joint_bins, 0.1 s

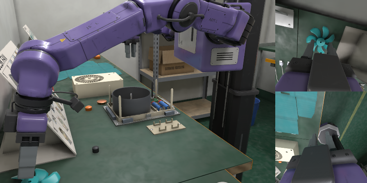R joints 137 113 53 139 32 137 -143, 312 -385 918, 0 0 -100, -85 -53 0, 31. L joints 110 31 8 41 -1 -64 11, 664 516 866, 23 6 -97, 24 -97 0, 46. Torso joints 693. Base. Camera 508 963 1163, -16 -93 -32, -98 17 -1

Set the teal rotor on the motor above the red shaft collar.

128 128 128 128 128 128 128 83 126 128 129 126 128 129 127 124 128 128 128 128
